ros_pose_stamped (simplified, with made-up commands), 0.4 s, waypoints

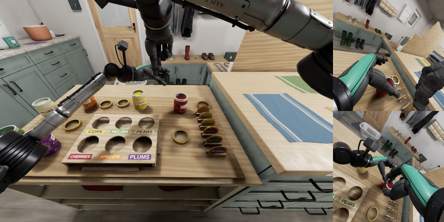R 556 37 287, 0 0 -100, 100 -1 0, 22, tips 15 28 124, 24 65 125, 6 66 125, -9 41 66, -22 39 59. L 658 5 213, -12 -93 -35, -99 13 -1, 96, tips 15 12 123, 21 -106 124, 4 -106 125, -13 -107 122, -28 -104 102. Base. Head 0 30. Camera 179 0 433, 75 0 -67, 0 -100 0
right_pose: {position: {x: 0.5560, y: 0.0366, z: 0.2867}, orientation: {x: -0.710, y: -0.704, z: 0.000, w: 0.000}}
right_gripper: {position: 0.0219}
right_thumb: {thumb_x: 0.0151, thumb_y: 0.0284, thumb_z: 0.1240}
right_index: {index_x: 0.0238, index_y: 0.0650, index_z: 0.1253}
right_middle: {middle_x: 0.0059, middle_y: 0.0655, middle_z: 0.1249}
right_ring: {ring_x: -0.0095, ring_y: 0.0405, ring_z: 0.0664}
right_little: {little_x: -0.0215, little_y: 0.0389, little_z: 0.0593}
left_pose: {position: {x: 0.6576, y: 0.0050, z: 0.2126}, orientation: {x: 0.540, y: -0.620, z: 0.378, w: 0.425}}
left_gripper: {position: 0.0960}
left_thumb: {thumb_x: 0.0150, thumb_y: 0.0120, thumb_z: 0.1231}
left_index: {index_x: 0.0211, index_y: -0.1057, index_z: 0.1242}
left_middle: {middle_x: 0.0040, middle_y: -0.1062, middle_z: 0.1253}
left_ring: {ring_x: -0.0125, ring_y: -0.1069, ring_z: 0.1215}
left_little: {little_x: -0.0281, little_y: -0.1044, little_z: 0.1022}
base: {forward: 0.0000, left: 0.0000, turn_left: 0.000}
head: {pan: 0.001, tilt: 0.524}

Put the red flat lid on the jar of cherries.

right_pose: {position: {x: 0.5222, y: 0.0970, z: 0.2808}, orientation: {x: -0.715, y: -0.658, z: -0.070, w: 0.224}}
right_gripper: {position: 0.0221}
right_thumb: {thumb_x: 0.0150, thumb_y: 0.0283, thumb_z: 0.1239}
right_index: {index_x: 0.0238, index_y: 0.0652, index_z: 0.1253}
right_middle: {middle_x: 0.0059, middle_y: 0.0649, middle_z: 0.1249}
right_ring: {ring_x: -0.0095, ring_y: 0.0406, ring_z: 0.0665}
right_little: {little_x: -0.0214, little_y: 0.0389, little_z: 0.0592}
left_pose: {position: {x: 0.6630, y: 0.0021, z: 0.2115}, orientation: {x: 0.546, y: -0.615, z: 0.380, w: 0.424}}
base: {forward: -0.0002, left: 0.0000, turn_left: 0.000}
